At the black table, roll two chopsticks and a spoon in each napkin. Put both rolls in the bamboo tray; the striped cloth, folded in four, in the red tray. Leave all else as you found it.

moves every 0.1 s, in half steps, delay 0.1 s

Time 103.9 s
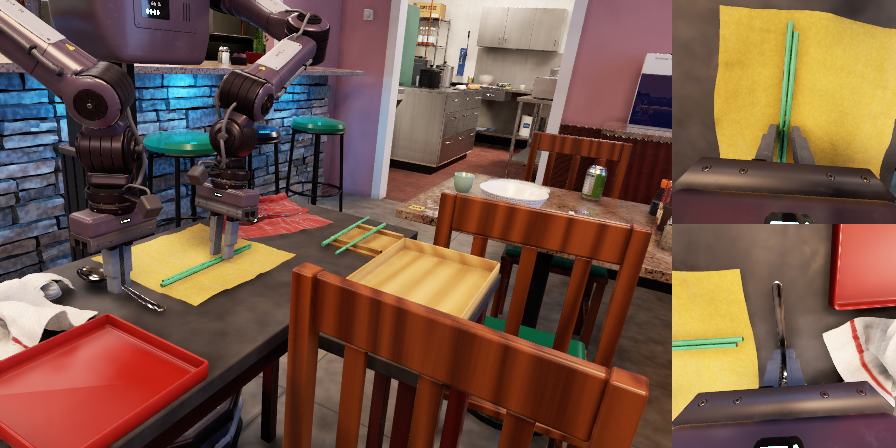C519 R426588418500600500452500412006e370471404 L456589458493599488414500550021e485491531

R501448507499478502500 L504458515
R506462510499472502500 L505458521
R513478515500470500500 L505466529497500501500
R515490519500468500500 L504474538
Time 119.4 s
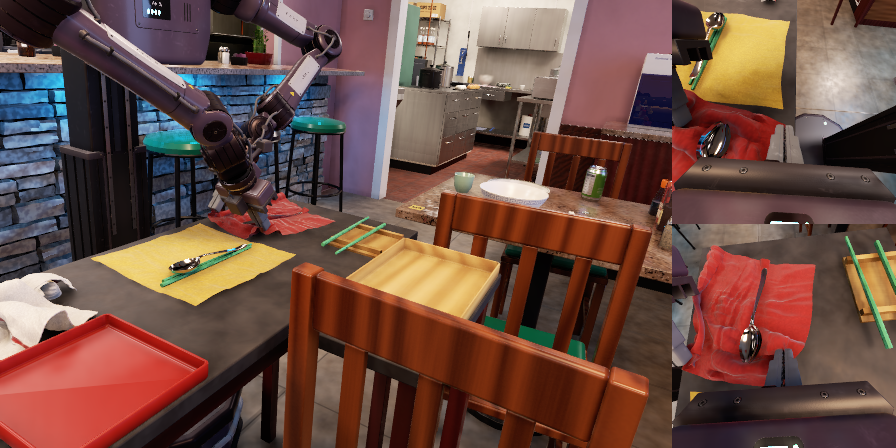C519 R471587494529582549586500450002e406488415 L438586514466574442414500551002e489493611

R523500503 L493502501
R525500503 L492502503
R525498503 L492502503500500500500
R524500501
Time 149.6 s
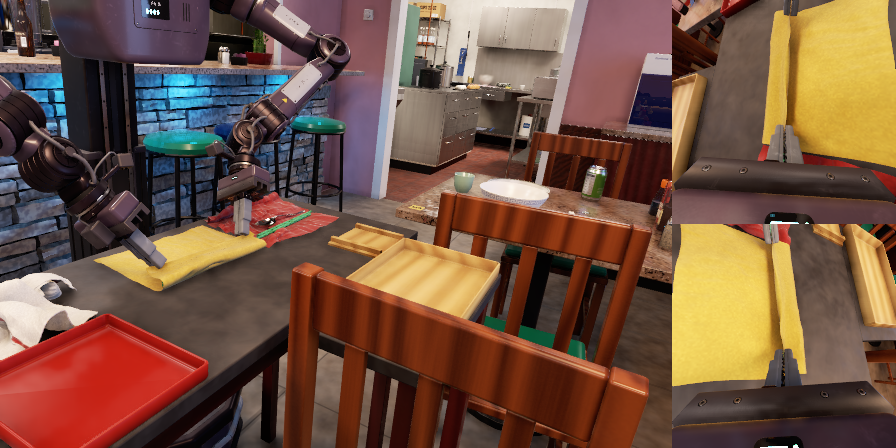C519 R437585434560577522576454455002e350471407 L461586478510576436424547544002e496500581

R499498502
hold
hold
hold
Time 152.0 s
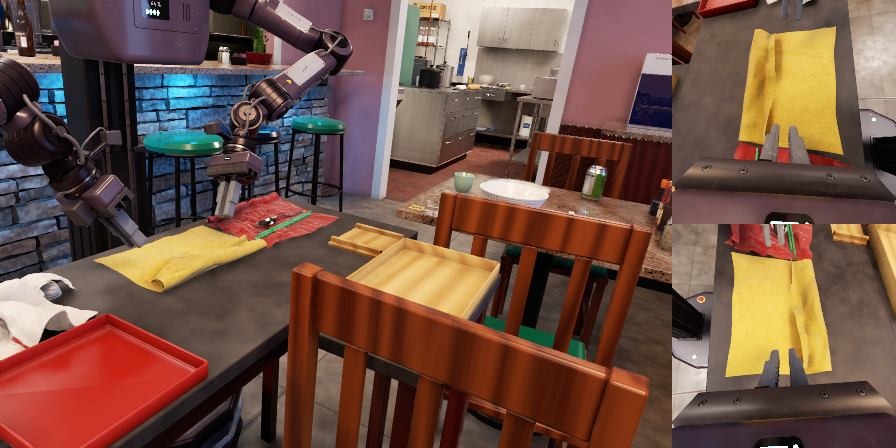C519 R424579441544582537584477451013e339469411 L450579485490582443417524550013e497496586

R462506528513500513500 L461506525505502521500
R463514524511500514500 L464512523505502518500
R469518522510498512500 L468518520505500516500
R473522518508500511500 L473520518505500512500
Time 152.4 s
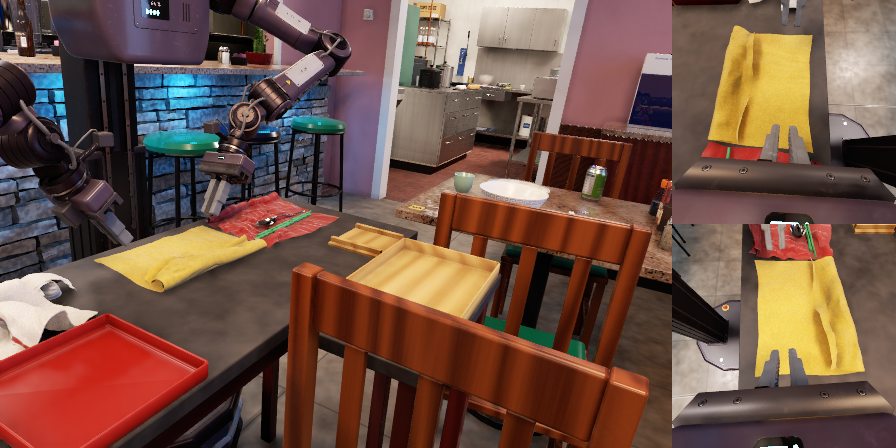C519 R416581447535582545586492450013e339469411 L441581490477582447414508551013e496498588

R479520516505500509500 L479520514505500509500
R486514511502500505500 L487514509
R492506507 L492506507
R496502504
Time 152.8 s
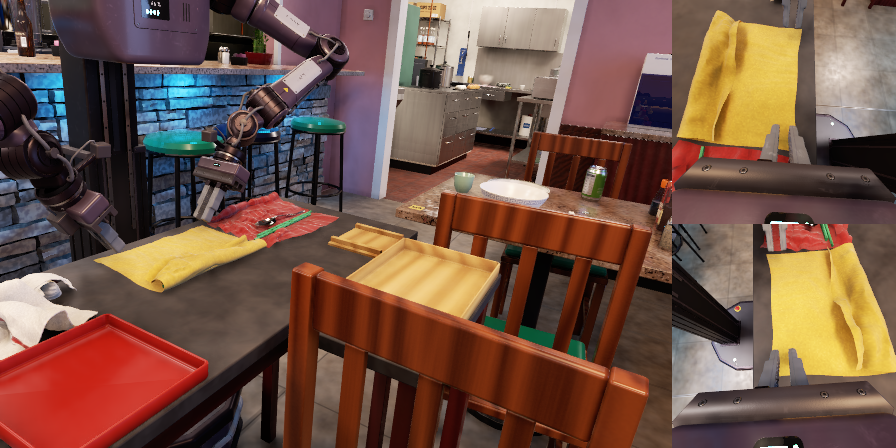C519 R411585450529582549586499450013e342470410 L437585493471582450414501551013e495500588

L498500504500500500500
hold
hold
hold
hold
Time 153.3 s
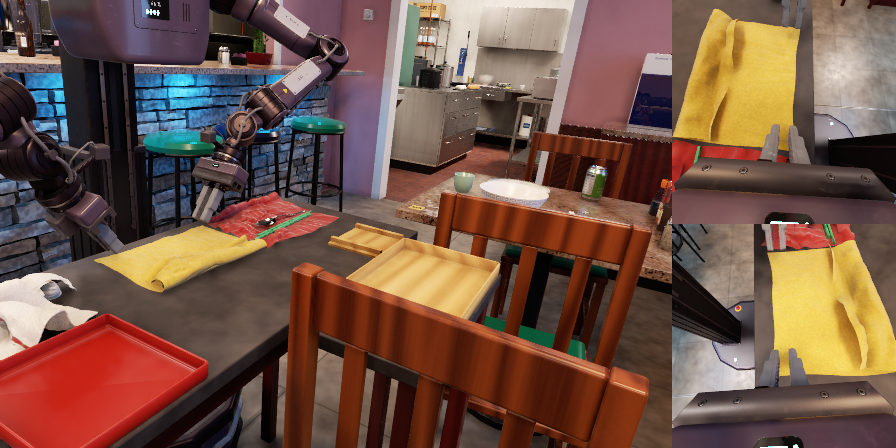C519 R411586450529582549586499450013e342470410 L436586493471582450414500551013e495500588

R501498503500500500511 L499500502500500500511
R501500503
R499502502503500499500 L501502503499500502500
R499504502 L501506503497500501500
R499508502503500499500 L499508502497500501500
R499508502504500497500 L499508502496500503500
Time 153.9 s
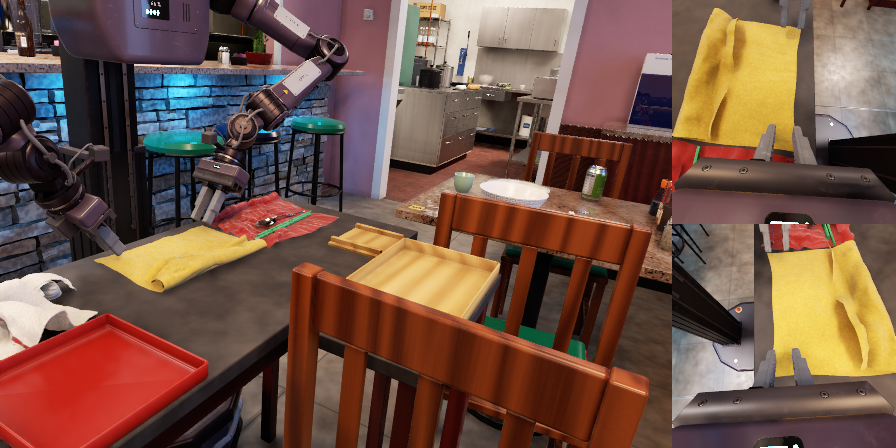C519 R411586450529581550586500450024e343471410 L437586493471581450414500551024e495501588

R499508502 L499508502
R499508502503500499500 L501510503497500501500
R502508501503500499500 L499508502496500503500
R501506503503500499500 L499506502
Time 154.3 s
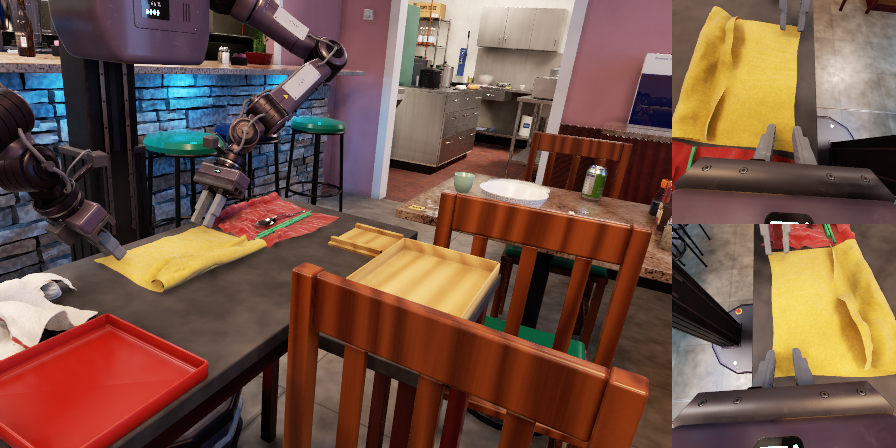C519 R411588450530580552586500450024e344472409 L437588493469580448414500551024e494501589

L501504503
R499502502
L499500502
hold
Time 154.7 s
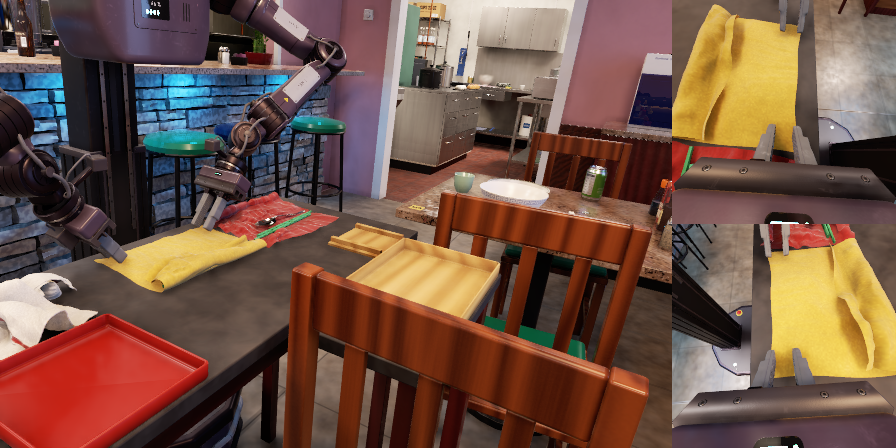C519 R411590450531579553586500450024e346473409 L437590493469579448414500551024e494502589

R499498502
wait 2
R499500502 L499502502
L498504504
L498506504
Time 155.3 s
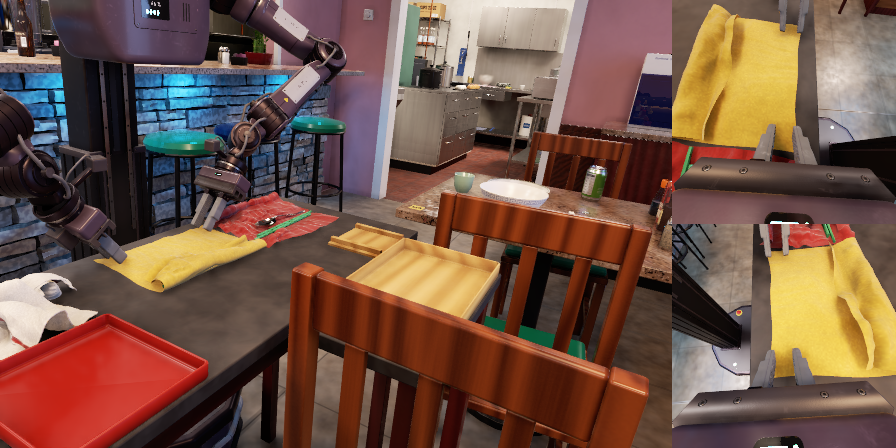C519 R411590450531579553586500450024e346473409 L437590493469579448414500551024e494502589

R499502502
L500506504500500500500
hold
hold
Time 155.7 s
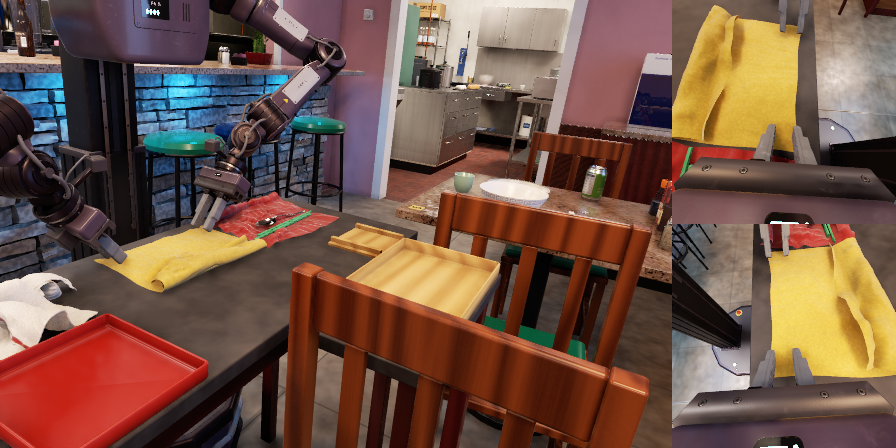C519 R411590450531579553586500450024e346473409 L437590493469579447414500551024e493502589

R499502502500500500494 L500506504500500500494
hold
L500504504503500499500
hold
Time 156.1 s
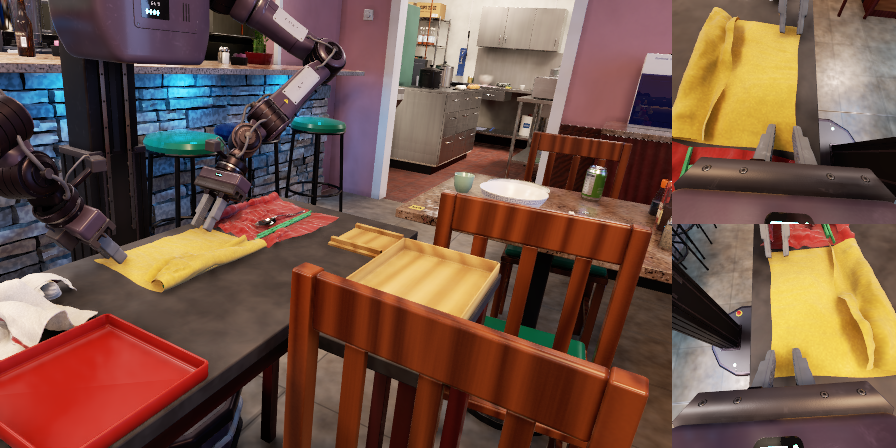C519 R411590450531578554586500450021e346473409 L437590493468578446414500551024e493502590

R498500504498500499494
L498506504500500500494
R498502504499500502496
L499504506503500499496
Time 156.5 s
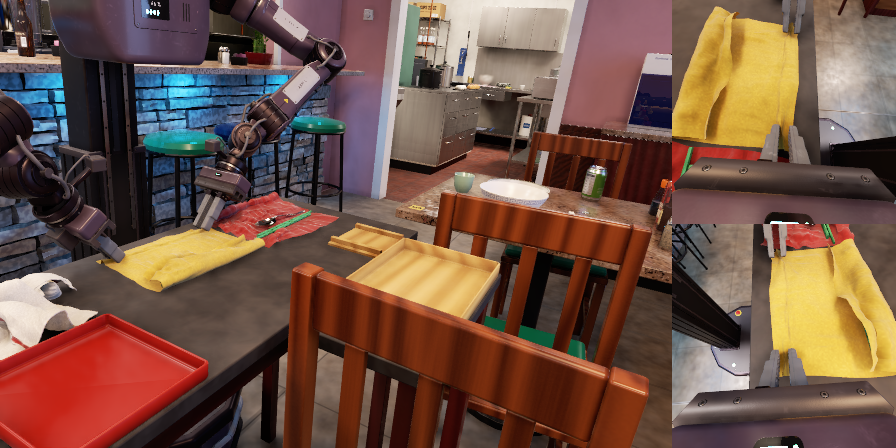C519 R411590450532578553586499450012e345473409 L437590493469578447414500551012e493502589

R499502502500500500497 L500506504
L499506502500500500497
R497502501
hold
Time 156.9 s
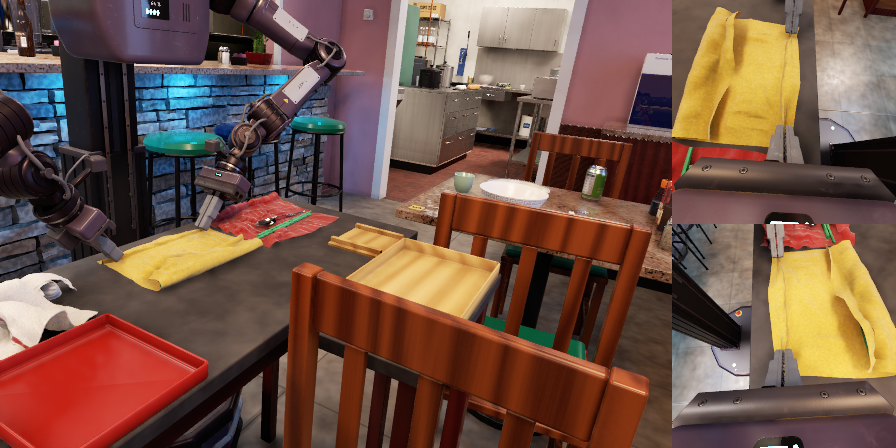C519 R411590450531578554586500450002e346473409 L437590493469578447414500551002e493502589

R497500501499500502497
R497502501 L499506506503500499497
R499502502
R499502502500500500504 L498508504
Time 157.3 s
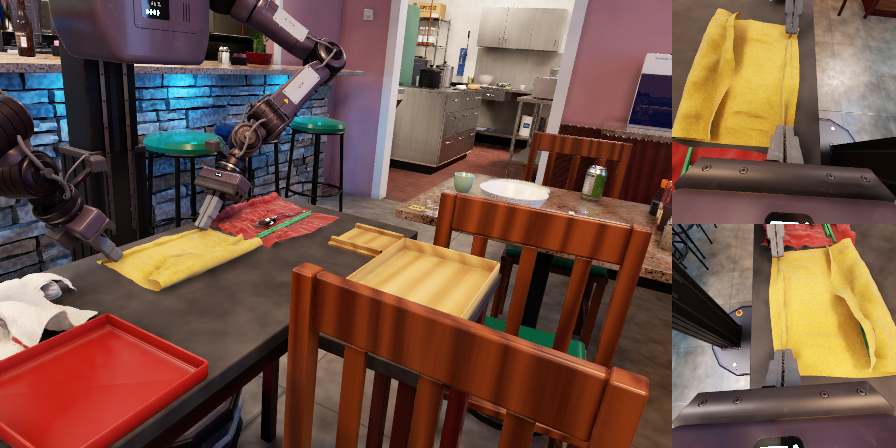C519 R411590450531578554586500450001e346473409 L437590493469578447414500551002e493502589

L500508504500500500504
L500506504
hold
L500506504503500499500
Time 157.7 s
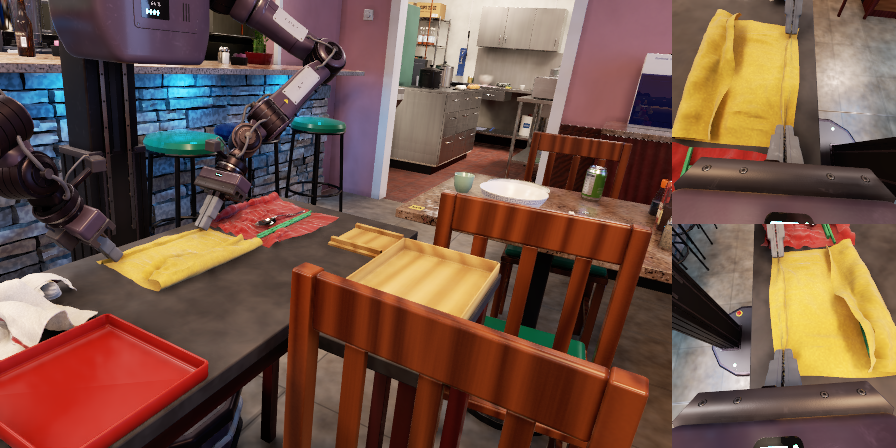C519 R411590450531578554587500450001e346473409 L437590493468578446414500551002e493502589

R499500502
hold
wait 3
R500498500
R502494501497502501500 L500500504
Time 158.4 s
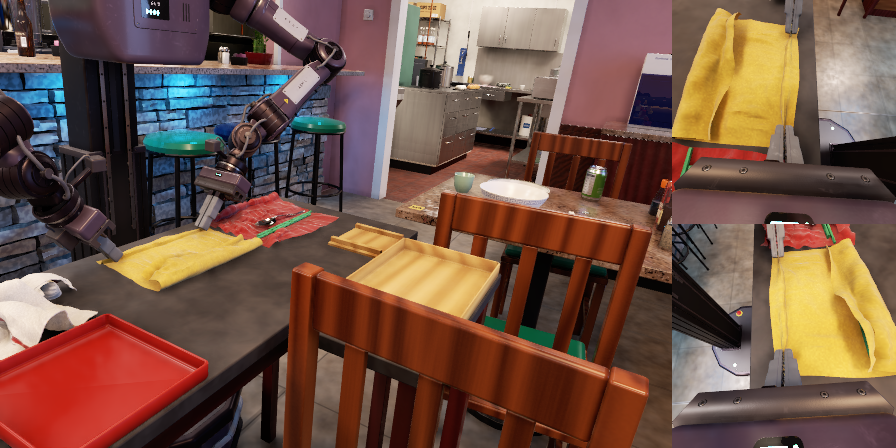C519 R411590450531578554586500450002e346473409 L437590493468578447414500551002e493502589

R505486498 L505492503
R509478495 L509480500503500499500
R512472495501500503500 L511472496504500502500
R512468495499500506500 L511470496504500504500
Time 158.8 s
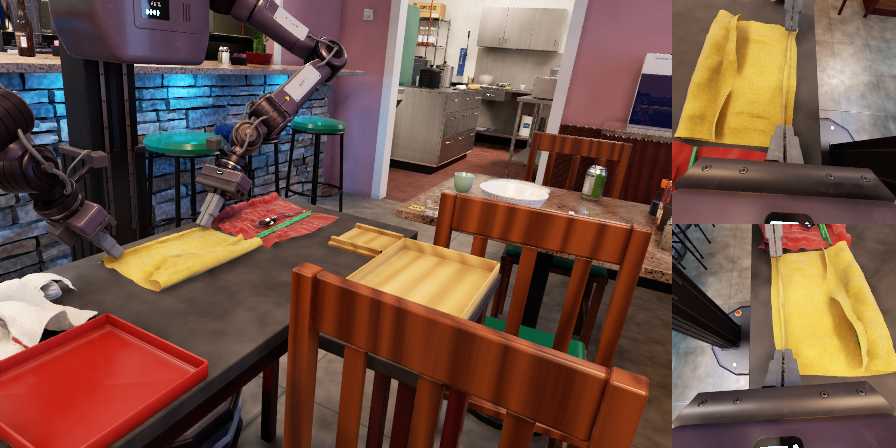C519 R412587449531579553586500449002e344472409 L438588492469579448414500551002e494501589

R512468495501500507500 L513468495506500505500
R514470494503500508500 L515470496506500505500
R514472494502500510500 L514472494506500505500
R518472491502500510500 L517474493507500508500
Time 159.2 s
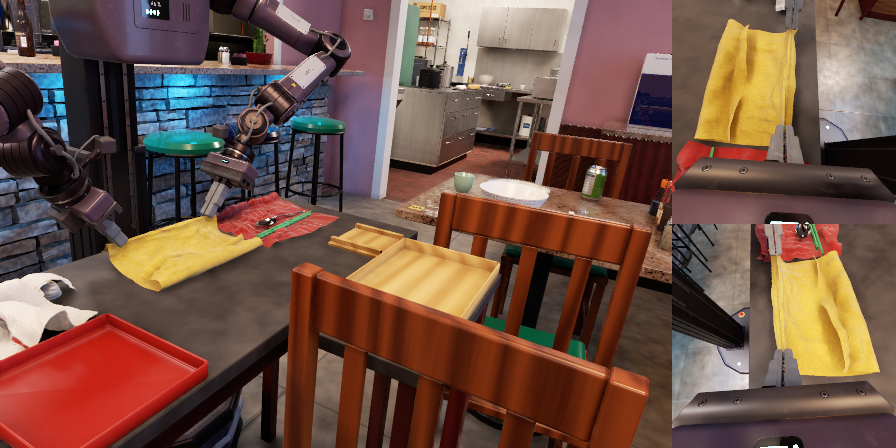C519 R415581447527580554586505449002e343470409 L441581491466580451414494551002e496497588

R518474491504500511500 L520476492509500509500
R519476489503498513500 L520476492509500509500
R521478490503498513500 L521476490507500508500
R521478490503500513500 L521478490507502508500
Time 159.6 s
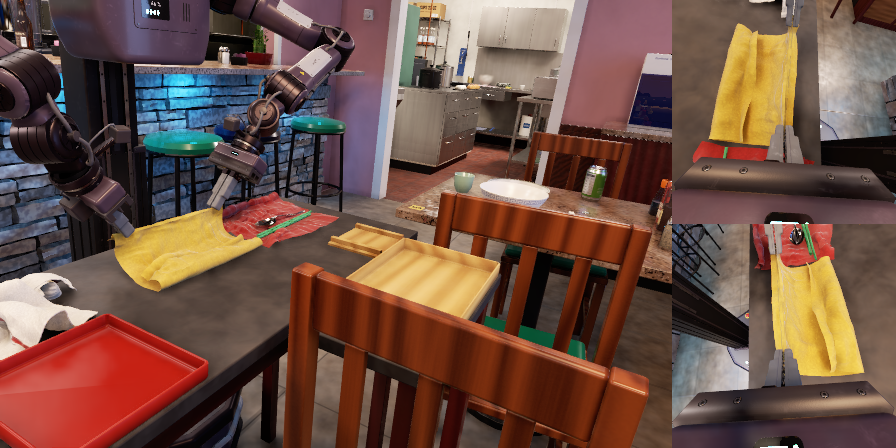C519 R419575445520580556585514450002e347470408 L445576488461580456414486550002e499494585

R521480490504500511500 L522482491509502509500
R524482487505500512500 L523482489508500511500
R524486487507500512500 L524486487507500512500
R526488488507500512500 L526488488507500512500
